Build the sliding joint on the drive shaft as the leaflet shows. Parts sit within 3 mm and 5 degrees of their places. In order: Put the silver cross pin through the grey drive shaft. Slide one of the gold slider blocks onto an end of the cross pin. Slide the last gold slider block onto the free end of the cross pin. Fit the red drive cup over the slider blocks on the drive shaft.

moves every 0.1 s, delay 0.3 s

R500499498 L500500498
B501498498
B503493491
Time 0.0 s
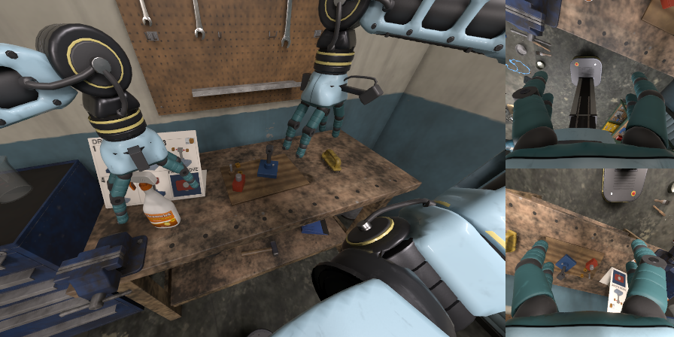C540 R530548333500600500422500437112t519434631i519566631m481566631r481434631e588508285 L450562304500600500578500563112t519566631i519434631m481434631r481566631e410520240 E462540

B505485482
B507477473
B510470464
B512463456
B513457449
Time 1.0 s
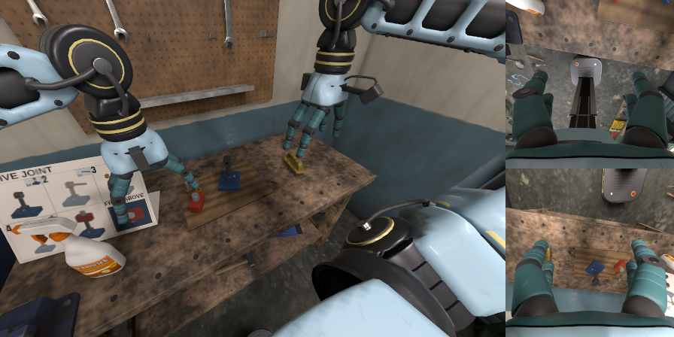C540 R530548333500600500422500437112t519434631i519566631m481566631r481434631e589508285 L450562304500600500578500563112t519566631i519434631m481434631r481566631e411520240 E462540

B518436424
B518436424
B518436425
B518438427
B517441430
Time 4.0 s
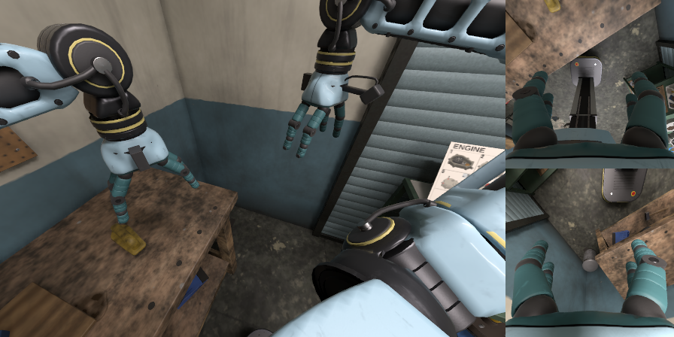C540 R532548332500600500421500439112t519434631i519566631m481566631r481434631e589508283 L451562305500600500579500561112t519566631i519434631m481434631r481566631e410520241 E463540

E634496
E653496
E663496
E664496
E657496
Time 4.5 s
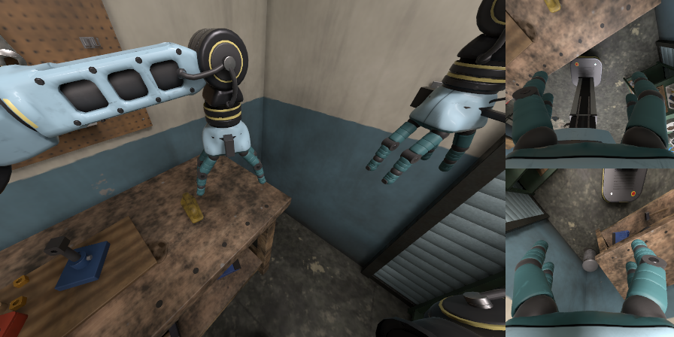C539 R582548298500600500401500490112t519434631i519566631m481566631r481434631e605509226 L499562317500600500599500510112t519566631i519434631m481434631r481566631e430521285 E495539

E641496
E617497
E587498
E553499
hold
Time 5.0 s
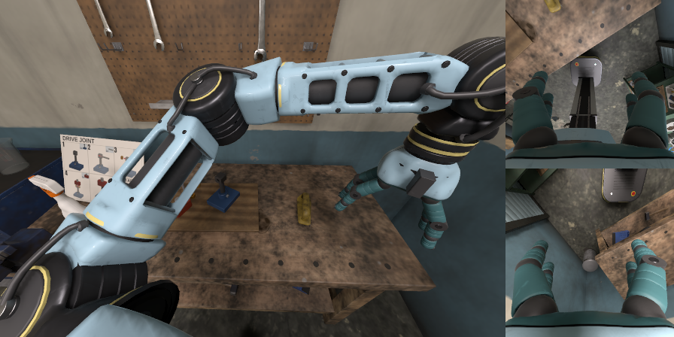C538 R607549215500600500423500564112t519434631i519566631m481566631r481434631e571509149 L563563288500600500577500436112t519566631i519434631m481434631r481566631e492521315 E540538

hold
hold
hold
hold
hold
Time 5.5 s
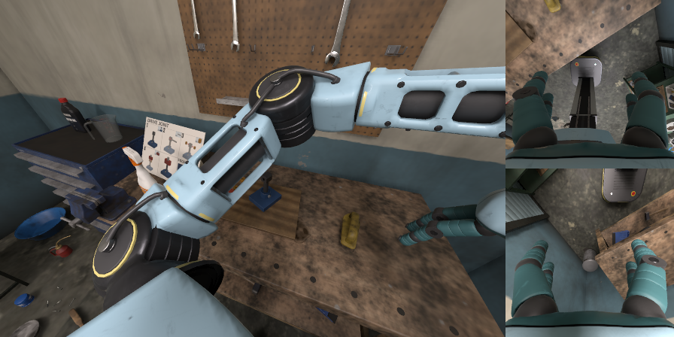C537 R603549195500600500436500577112t519434631i519566631m481566631r481434631e556509137 L573563275500600500564500423112t519566631i519434631m481434631r481566631e508521314 E551538

hold
R498503500e501503501 L498503500e501504500
R498510500e501510501 L498510500e501511500
R498519500e501519500 L498520500e501520500
R498528500e501526500 L498528501e501526501
R498532500e501529499 L499532501e501529501
R498531500e501528500 L498531500e501529500
R498529500e501528500 L498529500e501529500
R498526500e501527501 L498527500e500528499
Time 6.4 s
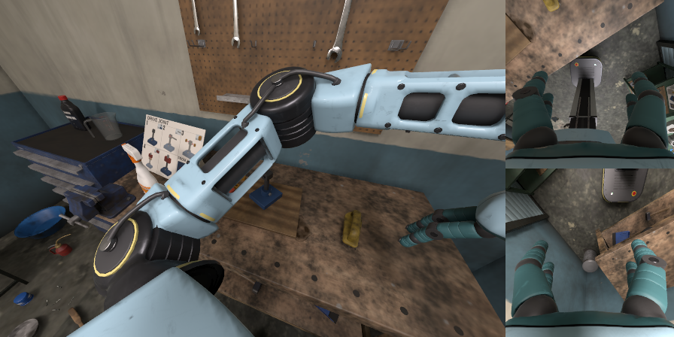C537 R603550195500600500436500577112t519434631i519566631m481566631r481434631e556511136 L573564275500600500564500423112t519566631i519434631m481434631r481566631e508523315 E551538

R498527500e501528501 L498527500e500528499
R498527500e501528501 L498527500e501529499
R498526500e501528501 L498526500e501528499
R498520500e501525502 L498520500e500526498
R498512501 L498512500
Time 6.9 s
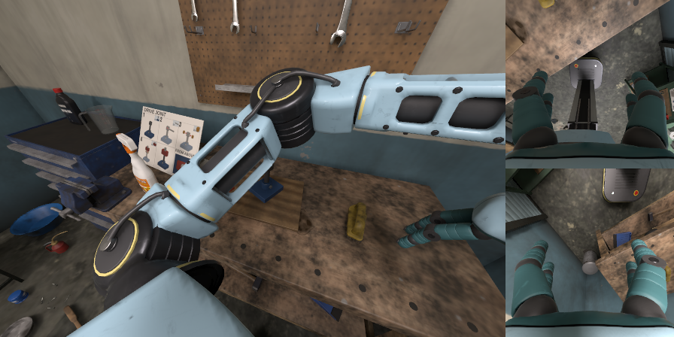C537 R603550195500600500436500577112t519434631i519566631m481566631r481434631e556511136 L573565275500600500564500423112t519566631i519434631m481434631r481566631e508523315 E551538

hold
hold
hold
R499500500 L496502504500499500500t500494500i500506500m500506500r500494500
L491503510500497500500t500488500i500512500m500512500r500488500
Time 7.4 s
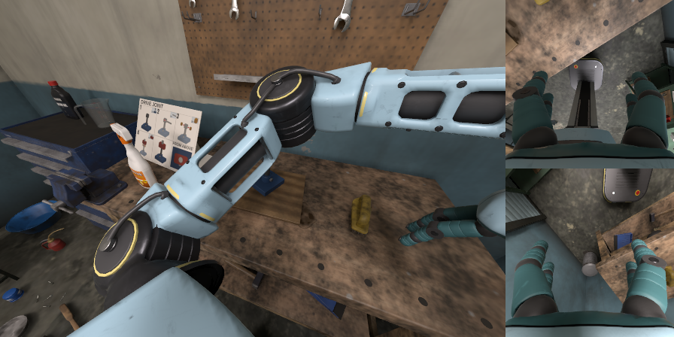C537 R603549195500600500436500577112t519434631i519566631m481566631r481434631e555509137 L573563275500600500564500423112t519566631i519434631m481434631r481566631e508521314 E551538

L483506520500494500500t500488500i500512500m500512500r500488500
L474509530500491500500t500489500i500511500m500511500r500489500
L465511542500487500500t500489500i500511500m500511500r500489500
L458512550500485500500t500489500i500511500m500511500r500489500
L454513556500484500500t500489500i500511500m500511500r500489500
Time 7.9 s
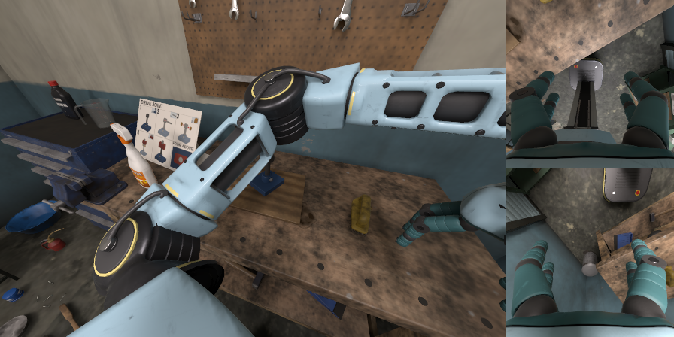C537 R603549195500600500436500577112t519434631i519566631m481566631r481434631e555509137 L569565280500600500567500426091t519553631i519446631m481446631r481554631e504522320 E551538

L452514558500484501500t500489500i500511500m500511500r500489500e443511535
L451514558500483501500t500489500i500511500m500511500r500489500
L451513558500483501500t500489500i500511500m500511500r500489500
L450513559500483501500t500488500i500512500m500512500r500488500
L450514559500483501500t500488500i500512500m500512500r500488500
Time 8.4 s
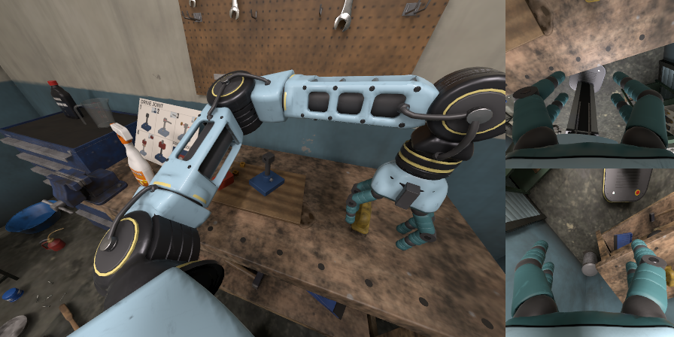C537 R603549195500600500436500577112t519434631i519566631m481566631r481434631e556509136 L552570301501600500582499442059t519536631i519461631m481461631r481539631e483526334 E551538

L450514559500483501500t500494500i500512500m500512500r500488500
L451514559501483501500t500494500i500506500m500506500r500494500
L451514559501483501500t500499499i500503499m500503499e445523502
L451514559501483501500t500493498i500508497m500508497r500492497e448522498
L451514559501484501500t500499500i500502500m500502500r500498500e452522495
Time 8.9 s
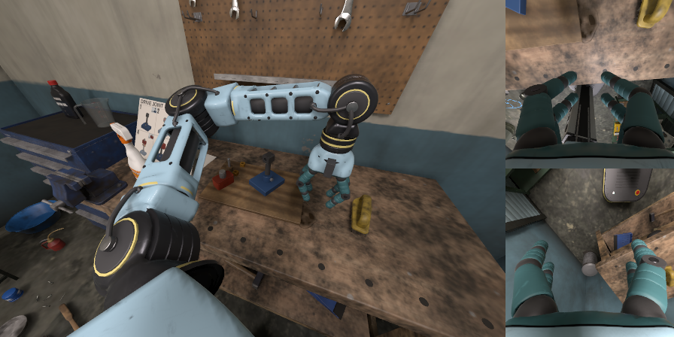C537 R603549195500600500436500577112t519434631i519566631m481566631r481434631e556509136 L533575324501600499593499463029t519523631i519477632m481477632r481523632e459535341 E551538

L451514559501484501500t500495499i500508498m500508498r500492498e457523493
L451514559501483501500t500493497i500512496m500512496r500488496e461522491
L451514559501483501500t500502501i500499501m500499501r500501501
L451514559501483501500
L450513559501483501500t500506502
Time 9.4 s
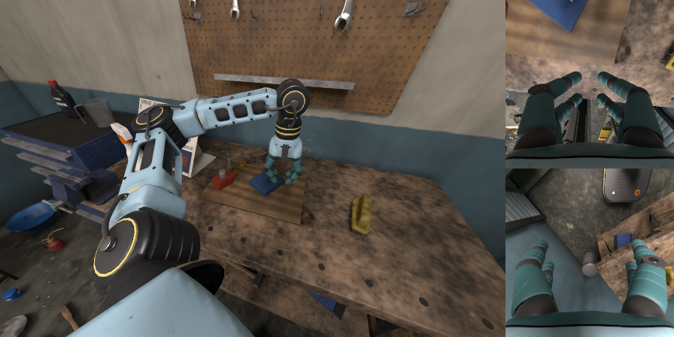C537 R603549195500600500436500577112t519434631i519566631m481566631r481434631e556509136 L514581348501600499599499485015t519516630i519485629m481485629r481516630e439544339 E551538

L451514559501483501500r500504501
L451513558501483501500
L451513558501483501500
L451513558501483501500
L451513558501483500500
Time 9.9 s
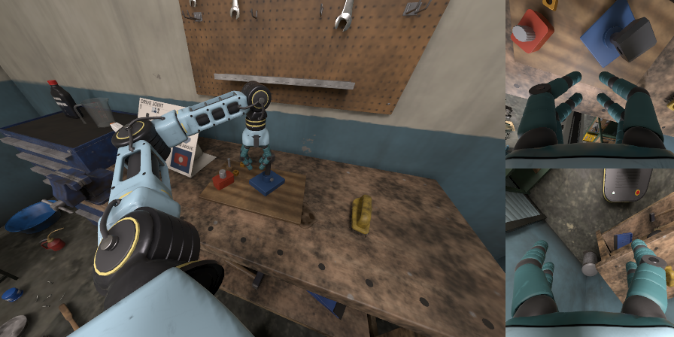C537 R603549195500600500436500577112t519434631i519566631m481566631r481434631e556509136 L494587371501600499600499508023t519520631i519481631m481481631r481520631e430551335 E551538

L454514556501484500500
L459513548502486501500
L466513539502488501500
L476513527502491501500
L485513517
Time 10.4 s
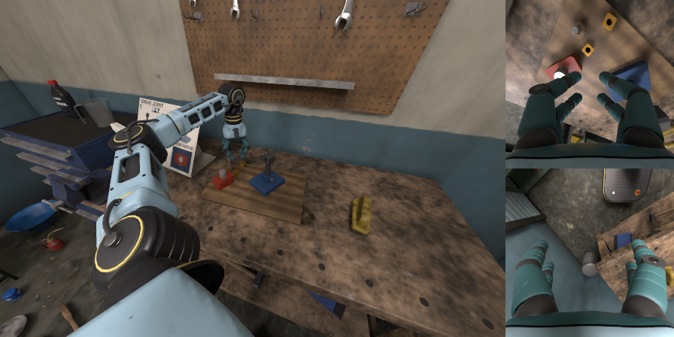C537 R603549195500600500436500577112t519434631i519566631m481566631r481434631e556509136 L476593394501600498595500530024t519520631i519481631m481481631r481520631e429552335 E551538

L493511509
L497508503
L499504501501499500500
hold
L500500499
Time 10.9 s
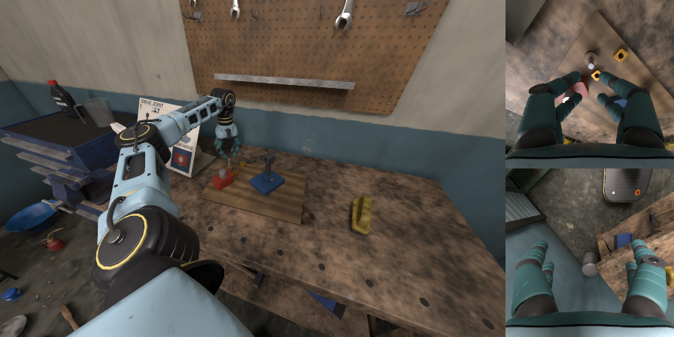C537 R603549195500600500436500577112t519434631i519566631m481566631r481434631e556509136 L470598401500600499593500538024t519520631i519481631m481481631r481520631e431552336 E551538

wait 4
L499498498
hold
hold
L500499498
L500499498
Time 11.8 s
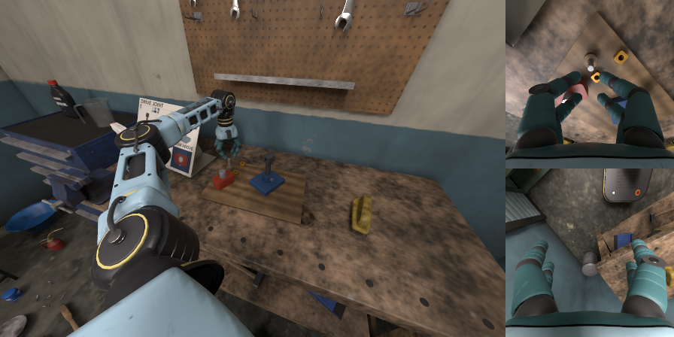C537 R603549195500600500436500577112t519434631i519566631m481566631r481434631e556509136 L469598401500600500592500538024t519520631i519481631m481481631r481520631e431552336 E551538

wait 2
L500501499
L501505499
L501511499
L502517499
L501520500
L501521499t500495500i500505500m500505500r500495500
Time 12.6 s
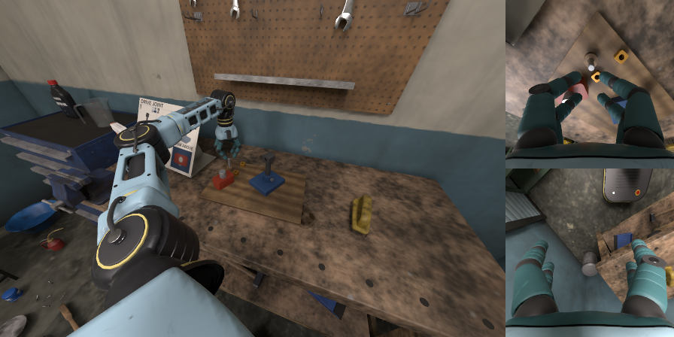C537 R603549195500600500436500577112t519434631i519566631m481566631r481434631e556509136 L470599401500600500592500539024t519520631i519481631m481481631r481520631e430552336 E551538

L500517499
L500512499i500506500m500506500r500495500
L499507499t500495500i500506500m500506500r500495500
Lt500495500i500506500m500506500r500495500
Lt500495500i500506500m500506500r500495500
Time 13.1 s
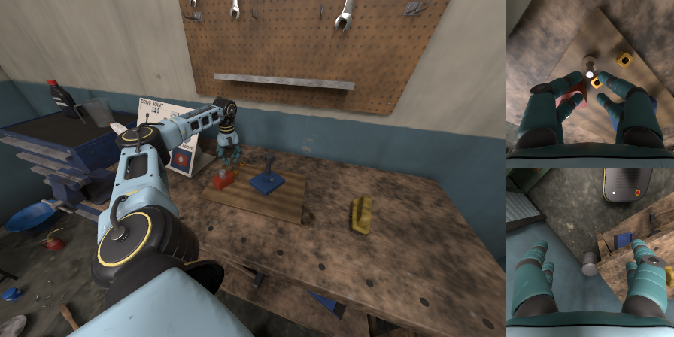C537 R603549195500600500436500577112t519434631i519566631m481566631r481434631e556509136 L470607401500600500592500538016t519516631i519484631m481484631r481516631e430553336 E551538

Lt500501500i500501500m500506500r500495500
Lt500501500m500506500r500495500
Lr500495500
Lt500498499i500504498m500502499r500498499
Lt500488495i500518492m500515492r500485492
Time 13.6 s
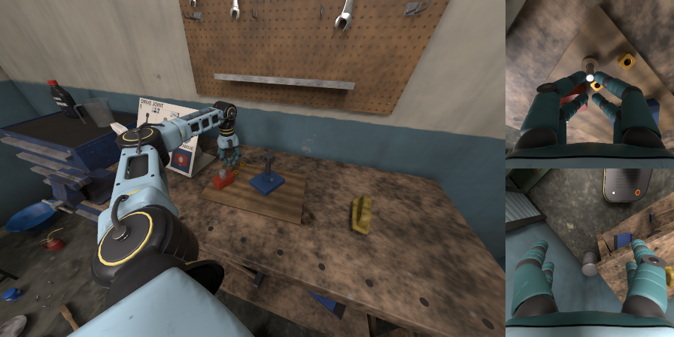C537 R603549195500600500436500577112t519434631i519566631m481566631r481434631e556509136 L470608401500600500592500538010t519514631i519488632m481492631r481510631e430554336 E551538

Lt500479490i500531482m500527481r500473482
Lt500474485i500537474m500534473r500466474
Lm500533474r500467475
Lt500476487
L500496499t500479489i500534477m500530478r500470479
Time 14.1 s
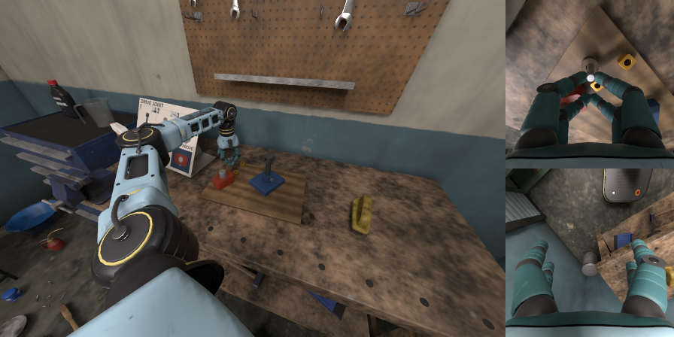C537 R603549195500600500436500577112t519434631i519566631m481566631r481434631e556509136 L470608401500600500592500538005t519512630i519490631m481496630r481506630e430554336 E551538

L500491498t500485493i500526485m500522486r500478486
L500483498t500490496i500519491m500515492r500485492
L500474498
L500469498502502500500
L500470498505503500500t500486494i500523488m500519488r500481489
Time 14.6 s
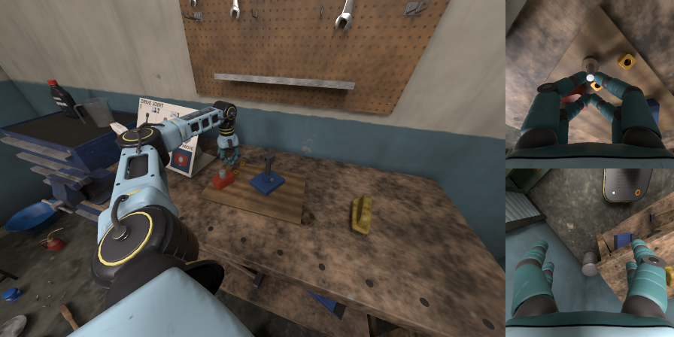C537 R603549195500600500436500577112t519434631i519566631m481566631r481434631e556509136 L470607401500600500592500539005t519511630i519490631m481496630r481506630e430553336 E551538

L500476498512507498500t500484492i500526485m500523485r500477486
L499485497519511496500t500482491i500529482m500526483r500474484
L498491497527517494500t500479489i500532479m500529480r500471480
L498496496534520492500t500478487i500535475m500531476r500468477
L498498496538523491500t500477487i500536474m500532475r500467476e451526453
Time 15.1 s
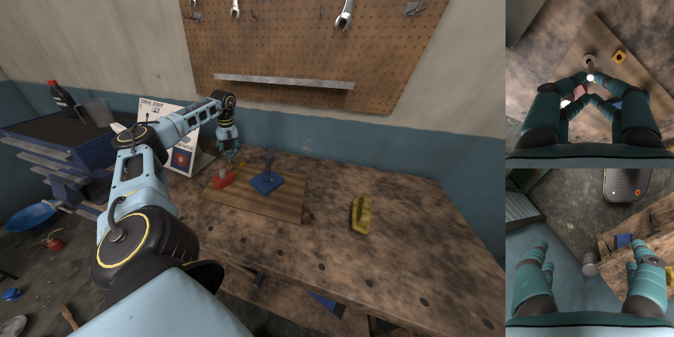C537 R603549195500600500436500577112t519434631i519566631m481566631r481434631e556509136 L470597401501600507594496534005t519512630i519490631m481496630r481506630e426554333 E551538

L498500495540524490500e454530447
L499501495540525490500i500537474
L499501495540525490500
L500502494541525490500
L501502491541525489500e479526444
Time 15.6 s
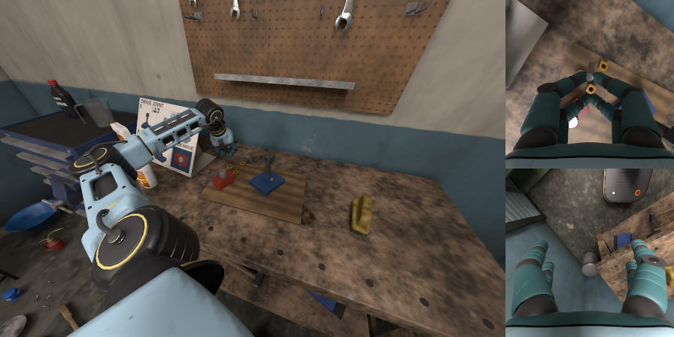C537 R603549195500600500436500577112t519434631i519566631m481566631r481434631e557509137 L470595402519585550598478500004t518511630i519490631m481496630r481506630e408563316 E551538

L505502484541525489500e484521448
L511502476540524490500
L517502466538523491500
L523503454536521491500
L529503444532518492500
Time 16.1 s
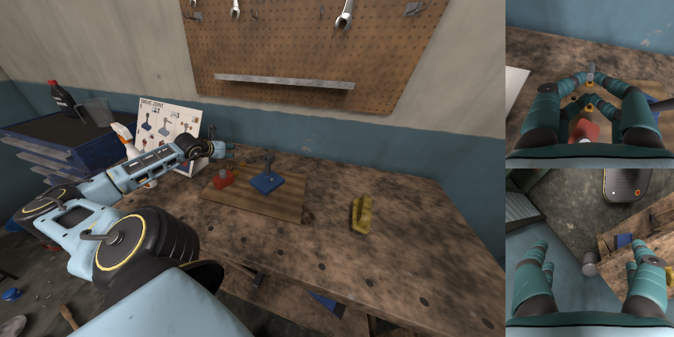C537 R603548195500600500436500577112t519434631i519566631m481566631r481434631e557509137 L472595399551544574586479454004t518511630i519490631m481496630r481506630e399572294 E551538

R500500499 L534502437525514493500e496494485
L535502437517510495500e497502484
L533501445e498500489
L528501458e499498496
L523501475e500499503
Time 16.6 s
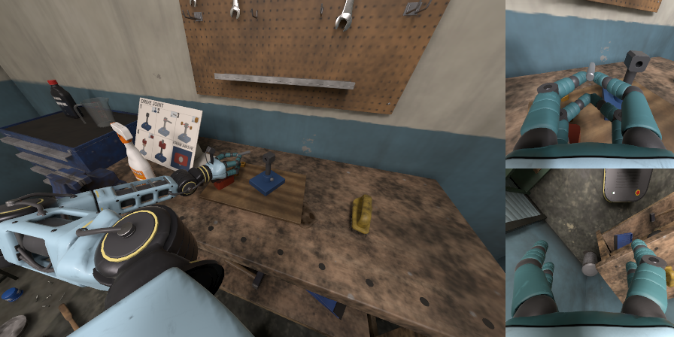C537 R603548195500600500436500577112t519434631i519566631m481566631r481434631e557509137 L483595380572505569570498428004t518511630i519490631m481496630r481506630e396566286 E551538

L517502489e502501509
L512501498t500482491i500532478m500528480r500472481e502499512
L508501501t500488495i500525486m500520488r500480488e502498512
Lt500491497i500520490m500515492r500485492
hold
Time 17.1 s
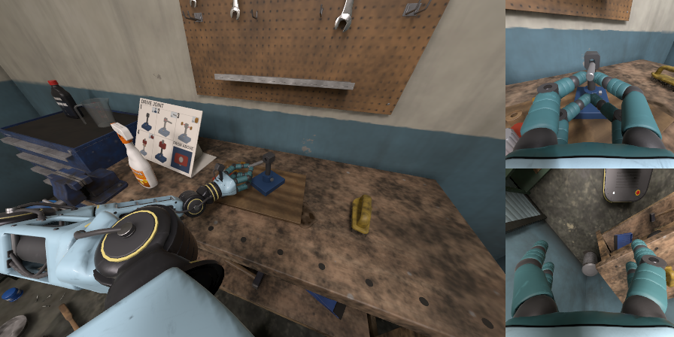C537 R603549195500600500436500577112t519434631i519566631m481566631r481434631e556509137 L493596367574500567567501426004t518511630i519490631m481496630r481506630e396567287 E551538

hold
L500499500
hold
hold
hold
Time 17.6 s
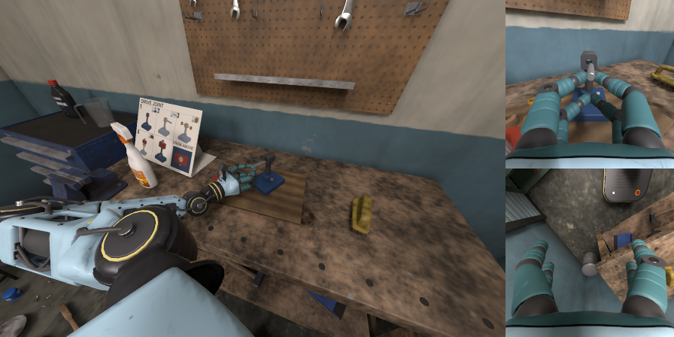C537 R603548195500600500436500577112t519434631i519566631m481566631r481434631e557509137 L495596367574501567567501426006t518512631i519490631m481496630r481506630e397566289 E551538

hold
hold
L500500500
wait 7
L500501501502500497500
L500501501504499495500e503499511
L500502502506499493500i499519490
L500502502506499493500e505498518
hold
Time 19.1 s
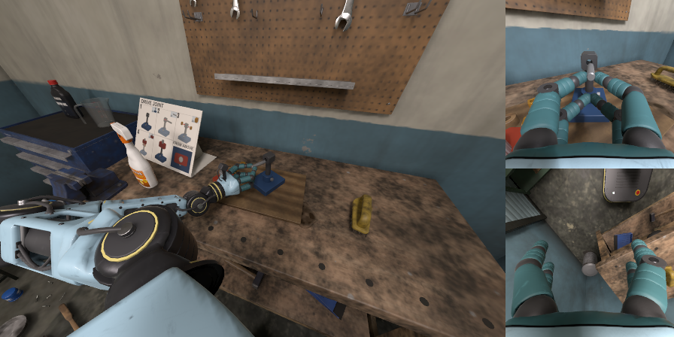C537 R603548195500600500436500577112t519434631i519566631m481566631r481434631e557509137 L495596368574498567567500426006t518512631i519490631m481496630r481506630e397566290 E551538

hold
hold
hold
hold
hold
